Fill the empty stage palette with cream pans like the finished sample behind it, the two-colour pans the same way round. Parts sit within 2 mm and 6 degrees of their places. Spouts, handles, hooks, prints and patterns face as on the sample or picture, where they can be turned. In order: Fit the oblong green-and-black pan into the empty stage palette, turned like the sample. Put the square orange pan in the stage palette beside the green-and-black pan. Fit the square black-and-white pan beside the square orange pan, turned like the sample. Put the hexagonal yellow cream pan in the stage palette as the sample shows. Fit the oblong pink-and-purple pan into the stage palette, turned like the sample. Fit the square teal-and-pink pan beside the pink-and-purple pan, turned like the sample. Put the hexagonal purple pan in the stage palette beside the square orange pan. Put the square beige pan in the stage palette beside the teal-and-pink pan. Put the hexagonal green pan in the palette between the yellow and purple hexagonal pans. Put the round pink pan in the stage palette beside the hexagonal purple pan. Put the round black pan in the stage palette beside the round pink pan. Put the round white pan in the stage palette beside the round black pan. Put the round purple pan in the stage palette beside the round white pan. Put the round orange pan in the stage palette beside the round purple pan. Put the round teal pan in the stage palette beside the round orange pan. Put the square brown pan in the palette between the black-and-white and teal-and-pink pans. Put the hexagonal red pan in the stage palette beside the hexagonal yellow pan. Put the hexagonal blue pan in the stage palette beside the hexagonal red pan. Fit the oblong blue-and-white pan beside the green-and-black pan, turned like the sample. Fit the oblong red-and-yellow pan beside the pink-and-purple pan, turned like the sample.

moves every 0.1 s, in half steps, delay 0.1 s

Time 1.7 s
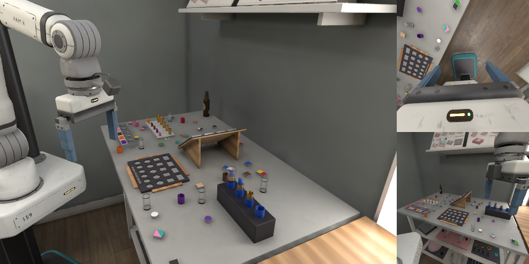C523 R443570389500600500452500412110e363498436

hold
B500500502
B499500508
B499500518
B498500530
R500500502 B497500541
R502500502 B497500552
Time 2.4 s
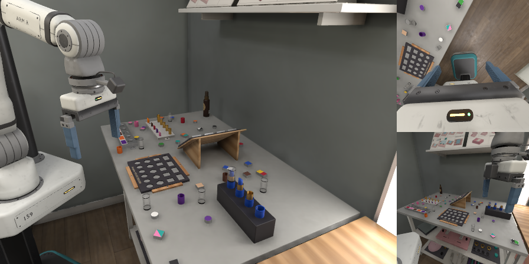C523 R445570394500600500456500410110e363498438

B497501563
R502500502 B496501574
B495501583
B495502590
B495503598
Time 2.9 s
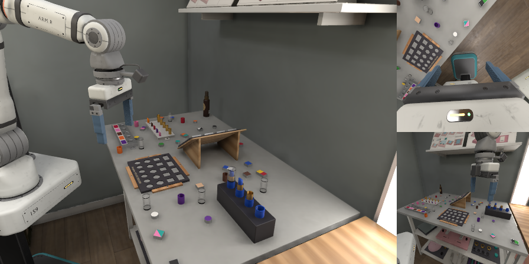C523 R451570416501600500473500404110e363498443

R504502503 B494503607
B494504613
R500498502500498500500 B495507615
B493505619
B492505623
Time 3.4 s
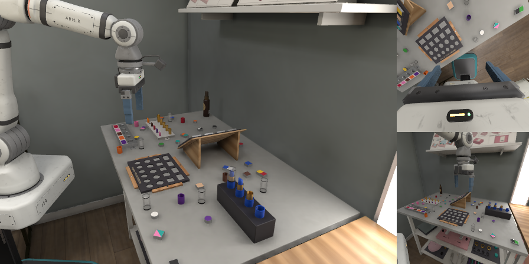C523 R454570451500600500503500400110e361498452

B494510618
B492509617
B490507618
B492513611
B491513607
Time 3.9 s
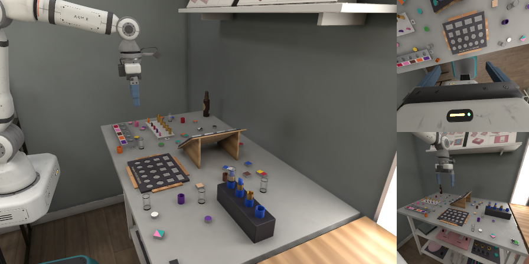C523 R446570489501600500533500406110e358498461

B489511605
B493516597
B493516590
B491514585
B494517576
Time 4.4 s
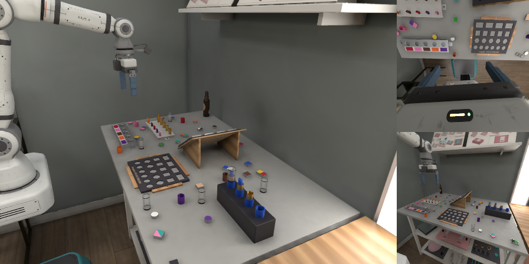C523 R431569513500600500556500417110e352498466

R501502506 B496519567
B496517558
B499518549
R502502502500502500500 B500519536
B501519526
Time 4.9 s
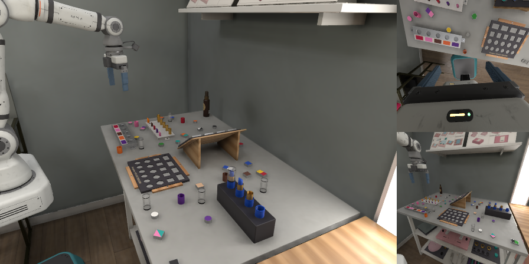C523 R421570527501600500566500424110e349498468

R501498494 B506519517
B514520511
R501502504 B524519501
R504502499 B535518490
B543517484
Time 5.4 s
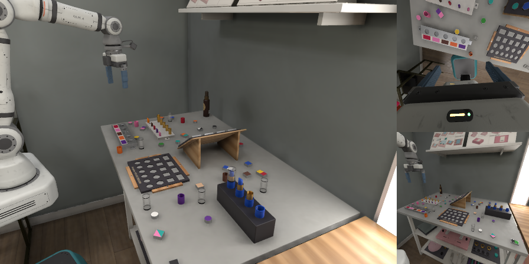C523 R420570537501600500570500429110e353498476

B548516483
B551515483
R500498498 B553514483
B552514483
B547513482
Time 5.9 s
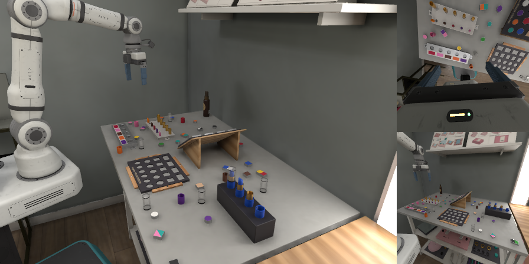C523 R438570555500600500570500429110e370498493

B541513482
B534513482
B524513482
B514513481
hold
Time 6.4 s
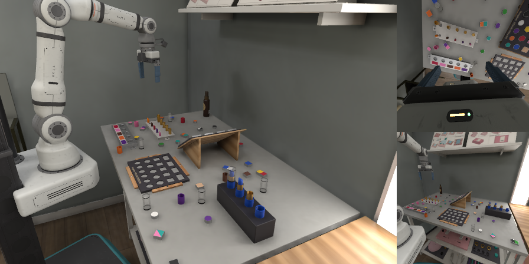C523 R448570564500600500570500428110e379498502

hold
hold
hold
hold
hold
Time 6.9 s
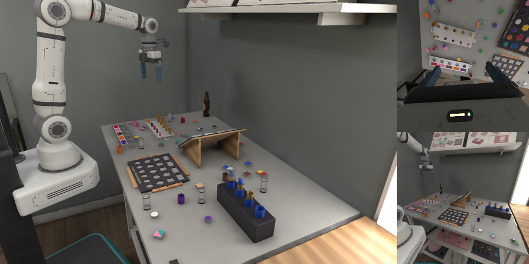C523 R449570562500600500568500427110e379498502

hold
hold
R501502492500498500500 B500500500
R502506482
R505510462500494500500
R513516449500492500500
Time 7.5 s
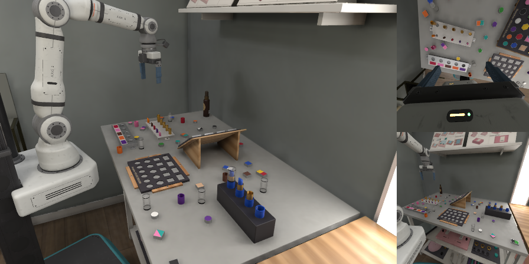C523 R449570559501600500569500428110e378498500

R518520430500488500500
R516518411500484500500
R518522399500482500500
R522526396498482500460
R521526392498482500460
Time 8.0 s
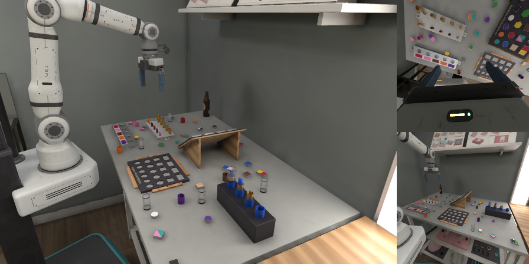C523 R454576538500600501578500438110e374497494

R521526392498482500460
R523528392500482500460
R522528394500482500460
R522530394498482500460
R523530392498482500460
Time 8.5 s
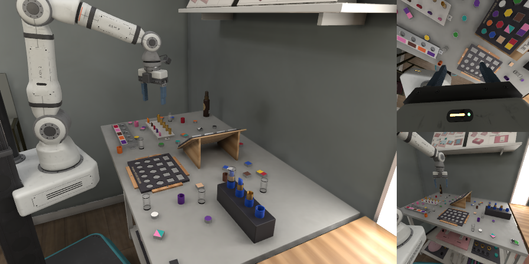C523 R459583510500600501587500452071e373497491

R523532392498482500500
R523532392498482498500
R523532392498482500500
R523532392498482500500
R525532392498482500500
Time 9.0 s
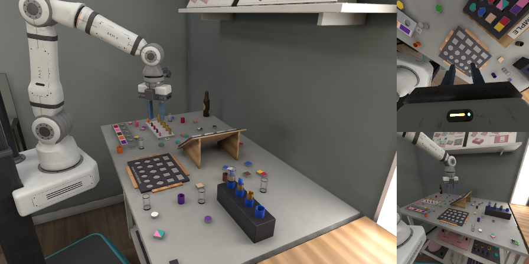C523 R465592482500600501594500467036e380498488

R523532392498482500500
R523534392498482500500
R525534392498482500500
R525534392498482500500
R525532390498482498500
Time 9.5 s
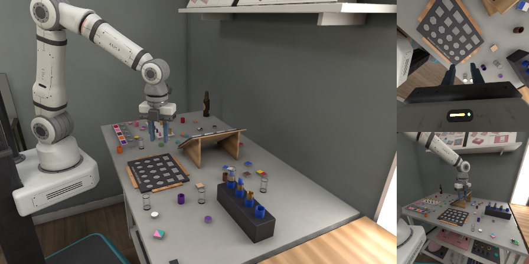C523 R470600454500600500598500483036e393501479

R525534390500482500500
R523534392500482500500
R525534392498482500500
R523532392498482500500
R523532392498482500500
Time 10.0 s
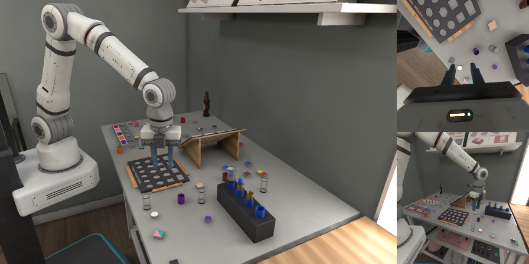C523 R476609425500600500600500499036e406508465

R525534392498482500500
R525532392498482500500
R523532392500482500500
R523532392500482498500
R522532394498482498500
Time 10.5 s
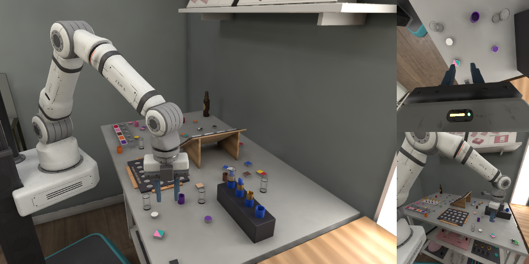C523 R482618397500600500599500516036e417522448

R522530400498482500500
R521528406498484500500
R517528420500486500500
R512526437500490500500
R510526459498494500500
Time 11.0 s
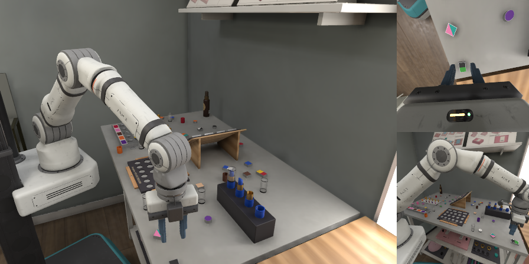C523 R487625372500600500595500530036e424538433

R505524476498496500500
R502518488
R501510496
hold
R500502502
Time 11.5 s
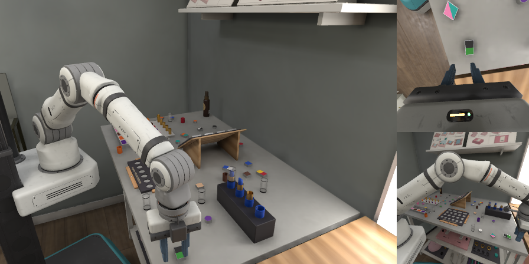C523 R488630368500600500595500532036e426542430

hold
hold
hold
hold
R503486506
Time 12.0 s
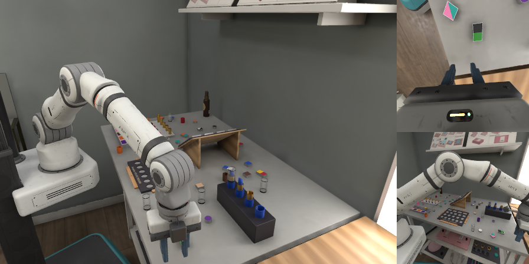C523 R488630368500600499595500532036e425542430

R504474517
R506474533
R508486547
R511498554
R509504552
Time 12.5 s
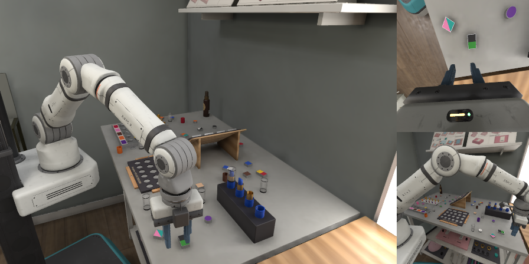C523 R489626377500600499595500532036e425536436

R507512539
R505518525
R501518510
R500514502
R500506500
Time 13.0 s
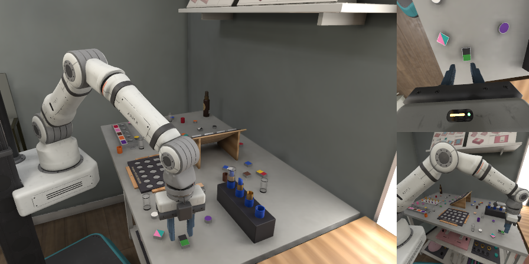C523 R490630383500600499595500532036e426534439

hold
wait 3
R501502504
R503506510500498498500
R506514519
R505518523500498500500
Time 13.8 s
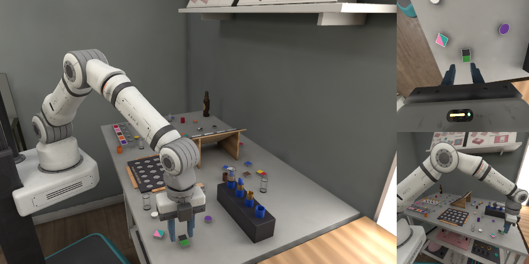C523 R491631384501600500594499533036e426534439

R505524521
R502524514
R501524506
R500520502
R500514500
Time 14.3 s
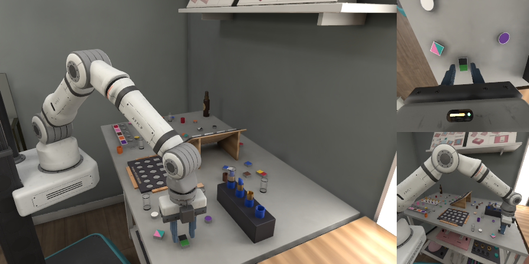C523 R492637388500600500594500533036e428535440

R500508500500500500482
R500506500
hold
R500502500
hold
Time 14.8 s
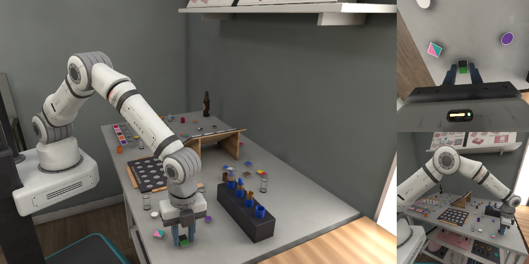C523 R492639388500600500594500533023e428536440

hold
R500490502
R499480506500504500500
R498468518500512500500
R494460531500522500500
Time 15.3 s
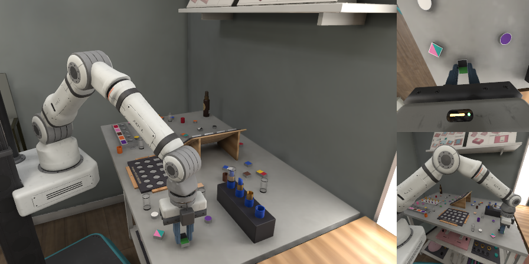C523 R492636389500600500595500531021e427534441

R490456547500536500500
R486456559500546500500
R485462567500552500500
R486468571500552500500
R486472571502554500500
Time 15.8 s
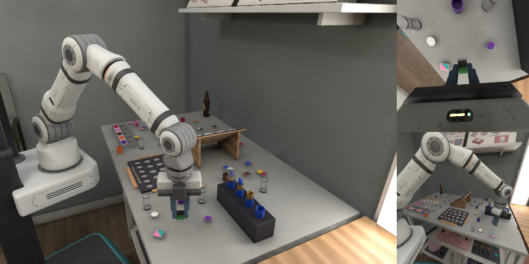C523 R489626403501600499600499494021e421522452

R486476571502554500500
R485480569500554500500
R484484571500554500500
R484486571502554500500
R485488569502554500500
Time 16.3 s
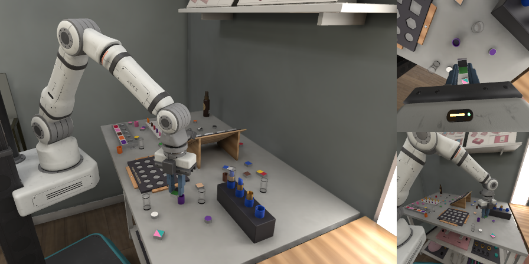C523 R485621422501600499585499448021e415513462

R487490569500554500500
R486492571500554502500
R484494571502552500500
R485494569502552500500
R485496569500554500500
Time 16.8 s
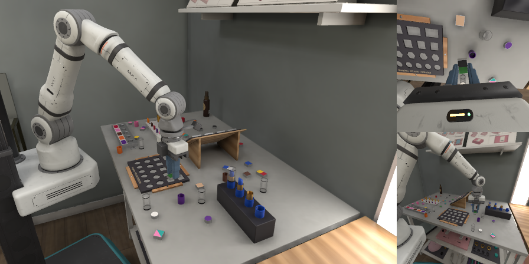C523 R481619440501600500551499414021e409508472

R487498569500554500500
R485498569502554500500
R485500569502554500500
R486500571500554500500
R486502571500554500500
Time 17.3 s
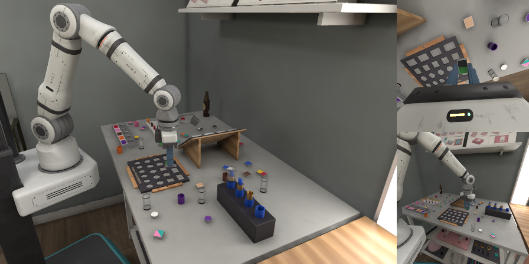C523 R477618458501600499504499400021e404505480

R484504571502554500500
R485506569502554500500
R487510569500554500500
R484512571500554500500
R484514571502554500500
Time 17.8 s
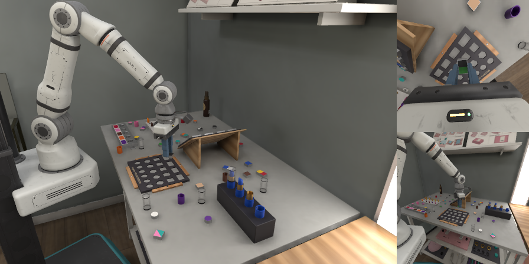C523 R474620477501600499457499410021e401503486

R485516569502554500500
R487520569500554500500
R487524569500554500500
R488530563502550500500
R489534553502542500500
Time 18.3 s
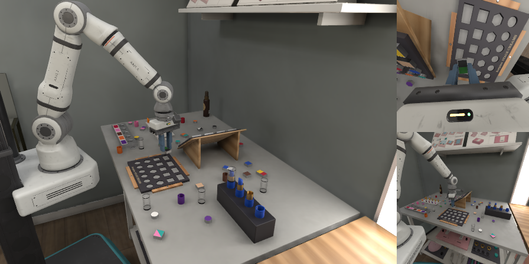C523 R470625495501600499419500441021e402504492

R491536539500530500500
R495534526500518500500
R499526510
R500516502
R500508500500502498500
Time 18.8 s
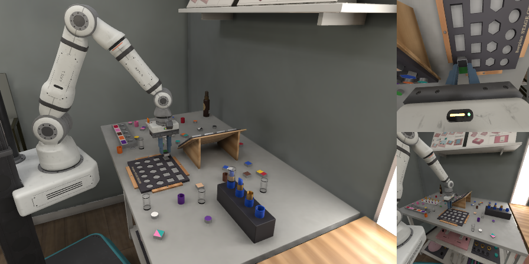C523 R469633503500600500410500457021e407506495

hold
R500498498500500500500
R500498498
hold
hold
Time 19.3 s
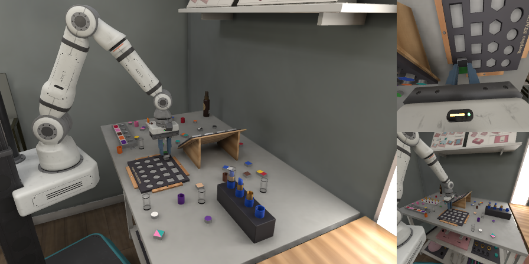C523 R469634503501600500409501458021e407506495

hold
R500504502
R501510504
R501512504
R502512502
R500510500
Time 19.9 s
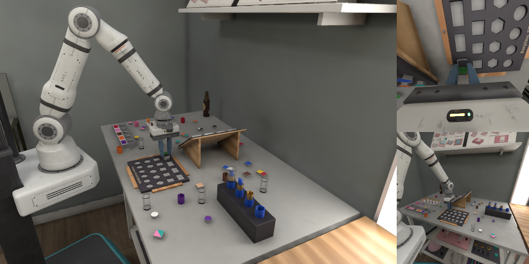C523 R469636503501600500409500458021e409507496

R500510500
R500508500
R500506500
hold
hold
R500500500
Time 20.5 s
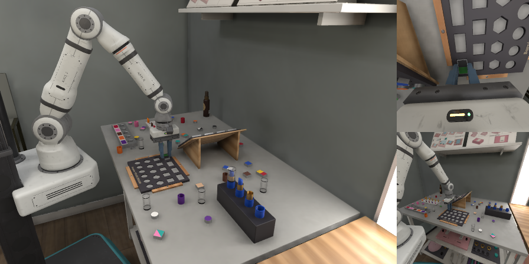C523 R469638503501600500409500458021e410507496

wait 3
R500500500500500500510
R500500500500500500505
hold
R500502500
hold
hold
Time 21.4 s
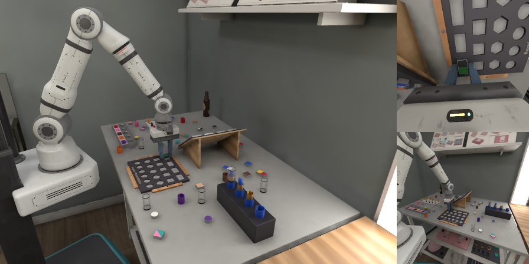C523 R469638503501600500409500458026e411508496

hold
R500486502500498500500
R499472506
R497462520500496500500
R493462535500494500511
R491460555500490500500
